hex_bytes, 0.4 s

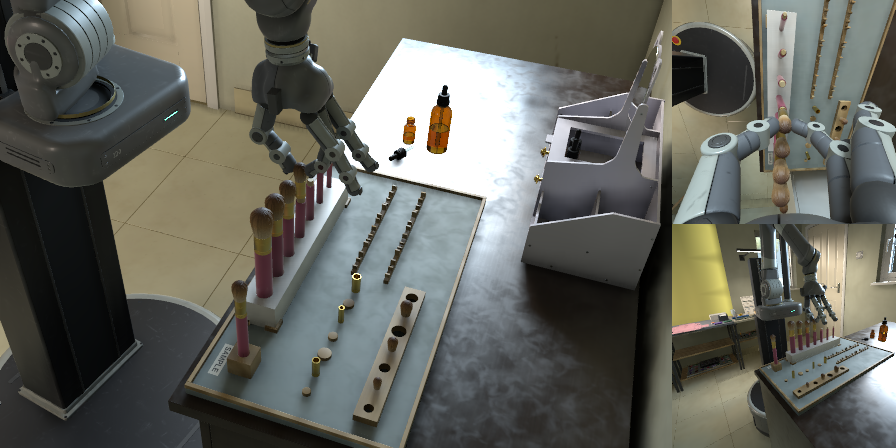R -33 664 938, 9 100 -2, 94 -9 -33, 12, tips 0 -17 174, 30 103 173, 0 18 177, -30 97 176. Base. Camera 865, 2 64 77, 100 -3 0

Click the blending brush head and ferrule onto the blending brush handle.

80380975A800800800FFF800800800800800800800800800800800800800800800
